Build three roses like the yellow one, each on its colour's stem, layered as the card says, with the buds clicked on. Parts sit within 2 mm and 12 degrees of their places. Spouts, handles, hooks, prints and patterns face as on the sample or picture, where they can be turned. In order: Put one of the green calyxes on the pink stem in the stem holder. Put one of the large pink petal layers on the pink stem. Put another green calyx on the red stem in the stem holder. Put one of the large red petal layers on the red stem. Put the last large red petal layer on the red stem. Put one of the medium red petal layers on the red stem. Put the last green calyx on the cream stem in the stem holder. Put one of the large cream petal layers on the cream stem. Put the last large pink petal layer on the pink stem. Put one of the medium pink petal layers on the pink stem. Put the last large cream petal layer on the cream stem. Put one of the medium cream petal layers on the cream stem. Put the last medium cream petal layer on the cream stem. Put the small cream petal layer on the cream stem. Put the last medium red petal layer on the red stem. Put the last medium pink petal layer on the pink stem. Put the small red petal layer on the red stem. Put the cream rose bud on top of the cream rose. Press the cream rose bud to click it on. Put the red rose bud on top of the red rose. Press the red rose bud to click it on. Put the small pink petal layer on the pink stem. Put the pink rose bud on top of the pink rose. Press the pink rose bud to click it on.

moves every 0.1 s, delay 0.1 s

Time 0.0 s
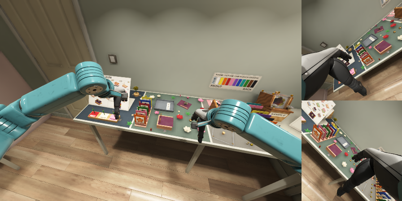C538 R553601325500600500509500600096t515488623i521606624m504606625e612577267 L468583340500600500490500400096t515512623i521394624m504394625e399559295 E505539

hold
Rm500498500
Ri498500500m500481499
Ri496500500m500456485
Ri495500500m501444462
Ri496500500m502456456
Rm502480467
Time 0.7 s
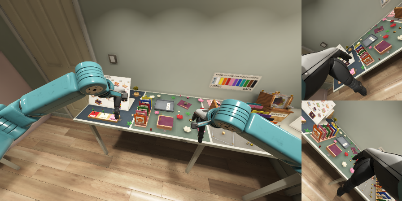C538 R553601325500600500509500600077t515488623i517605624m505554602e612577267 L468583340500600500490500400096t515512623i521394624m504394625e399559295 E505539

Rm501495485
Rm501498493
Rm500500495
Lm500502500
Li498500500m500519499
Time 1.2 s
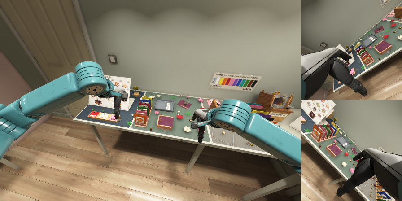C538 R553601325500600500509500600072t515488623i516605624m506543575e612577267 L468583340500600500490500400096t515512623i521394624m504394625e399559295 E505539

Li496500500m500544485
Li495500500m501556462
Li496500500m502543456
Lm502520467
hold
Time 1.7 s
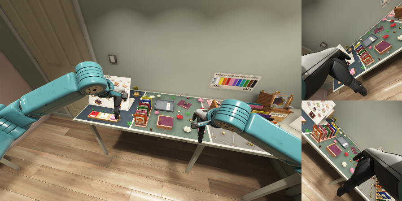C538 R553601325500600500509500600072t515488623i516605624m506544574e612577267 L468583340500600500490500400073t515512623i516395624m505454587e399559295 E505539

Lm500502493
Ri500497501 Li500503501m500500495
R504495501500499500500t500506501i500489501 L495497502500501500500t500494501i500511501m500500496
R511488503500498500500t500511502i500484500 L486492504500502500500t500489502i500516500
R521478506500497500500t500512501i500486496 L473485508500505500500t500488501i500514496
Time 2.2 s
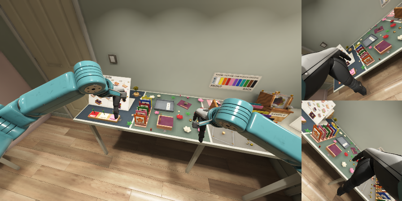C538 R555600325500600500508500600065t515491624i516598625m506544574e613576267 L466582341500600500489500401065t515509624i516402625m506456575e399559295 E505539

R531469509500495500500t500511500i499488489 L460480512500507500500t500489499i500512489
R538464511500494500500t500510494i500488484 L452479514500508500500t500490494i501512484
R540463511500493500500t500511488i501490487 L449481515500509500500t500489488i501510487
R541465512500493500500t501512483i501497492 L453485514500509500500t500488484i500503493
R542466512500493500500t500508488i500499498 L460490512500507500500t500490488i499499499
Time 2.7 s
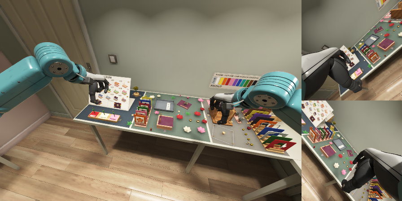C538 R573583330500600500498500600036t516510617i516577609m506544574e622566262 L444572348500600500476500403035t516490617i517423609m506456574e386553284 E505539

R540471511500494500500t500507497i501495498m500500499 L469495509500505500500t499493497i500506498m500500499
R535477510500495500500t500501497i500499500m500499500 L478498507500504500500t500499497i500501499m500501500
R528485508500496499500t500502499i500497500 L487499504t500499499i500502499m500500499
R520492506500496499500t500506497i500495499m500500497 L495500502t501493496i501505498m500500497
R512497504t500499499i500501500m500501500 Lt500501499i500499500m500500501
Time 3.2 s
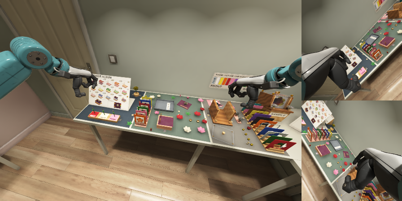C538 R591570335500600500488500599027t516517608i516574607m506543574e627558258 L431570351500600500469500405027t516483608i516425607m506457574e380551278 E505539

R506499502t500499499 Lt501501499m500500501
Ri499505501m500500502 Lm500500502
Lt500501500
hold
B501500501
B506501504
